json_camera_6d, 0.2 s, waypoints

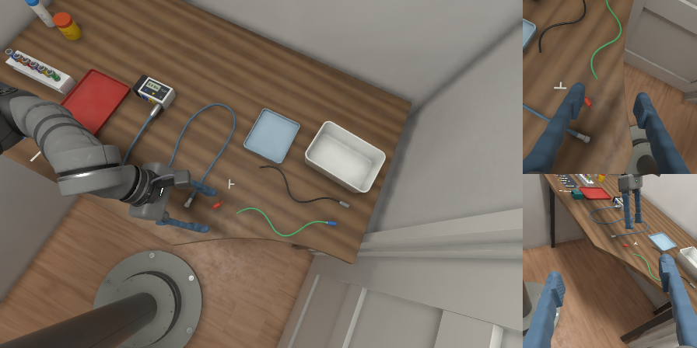R -61 419 351, -35 -69 64, 77 -60 -22, 124. L -128 79 585, 49 34 80, -14 94 -31, 66. Camera 746, 6 -29 -95
{"right": {"position": [-0.061, 0.419, 0.351], "rotation": [-0.533, -0.414, -0.738, 0.772, -0.595, -0.223], "gripper": 0.124}, "left": {"position": [-0.128, 0.079, 0.585], "rotation": [0.858, -0.041, -0.512, -0.142, 0.939, -0.313], "gripper": 0.066}}

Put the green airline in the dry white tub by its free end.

{"right": {"position": [-0.061, 0.419, 0.351], "rotation": [-0.533, -0.413, -0.739, 0.773, -0.593, -0.225], "gripper": 0.124}, "left": {"position": [-0.094, 0.089, 0.613], "rotation": [0.865, -0.084, -0.495, -0.079, 0.951, -0.299], "gripper": 0.047}}
